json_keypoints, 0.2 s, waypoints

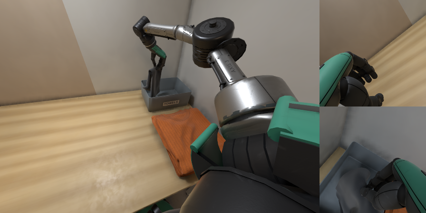R 596 -501 264, 15 -1 -99, -39 -92 -5, 0, tips 28 42 123, 20 56 127, 4 47 125, -13 47 121, -28 49 109. L 521 294 225, 32 -14 -94, -85 40 -35, 31, tips 15 -24 124, 21 -69 125, 4 -69 125, -13 -70 122, -28 -72 109. Base. Head -43 35. Camera 119 -60 506, 52 -55 -65, -68 -73 8
{"right": {"points": [578.4, -500.5, 382.6, 599.8, -492.2, 264.4, 591.9, -510.5, 263.4], "thumb": [28.2, 42.1, 123.0], "index": [20.2, 56.1, 126.9], "middle": [4.4, 47.0, 124.8], "ring": [-12.8, 47.1, 121.2], "little": [-27.6, 49.4, 109.2]}, "left": {"points": [482.7, 310.5, 337.5, 500.0, 304.3, 216.3, 542.9, 284.3, 234.0], "thumb": [15.3, -23.7, 124.1], "index": [20.6, -69.1, 124.9], "middle": [4.0, -69.5, 125.0], "ring": [-12.8, -69.7, 121.9], "little": [-27.9, -72.2, 109.0]}, "base": [0.0, 0.0, 0.000], "head": [-0.749, 0.618]}

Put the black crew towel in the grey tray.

{"right": {"points": [575.5, -507.0, 383.1, 597.5, -497.7, 265.1, 589.7, -516.2, 263.9], "thumb": [21.8, 80.2, 99.0], "index": [18.8, 26.7, 112.4], "middle": [5.2, 35.8, 117.6], "ring": [-12.8, 46.9, 121.2], "little": [-27.8, 50.2, 109.1]}, "left": {"points": [482.6, 310.7, 337.5, 499.9, 304.5, 216.2, 543.0, 284.4, 234.0], "thumb": [15.3, -23.8, 124.1], "index": [20.6, -69.2, 124.8], "middle": [4.0, -69.4, 125.1], "ring": [-12.8, -69.6, 122.0]}}
